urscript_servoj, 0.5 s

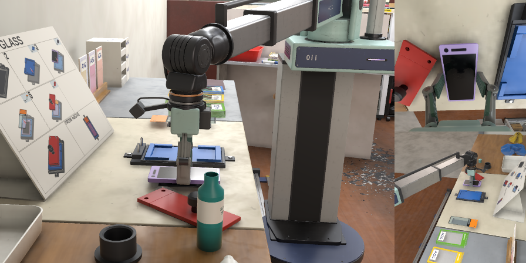R joints 27 85 247 189 0 -85 61, 844 -409 24, 0 0 -100, -100 -3 0, 67. Torso joints 641. Camera 1732 -333 381, -95 -6 -29, -7 100 2
servoj([0.4752, 1.4828, 0.247, 0.189, -0.0014, -1.4810, 1.0624])
rq_move(77)
set_torso([0.641])

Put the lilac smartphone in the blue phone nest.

servoj([0.4805, 1.5092, 0.243, 0.185, -0.0011, -1.5080, 1.0570])
rq_move(101)
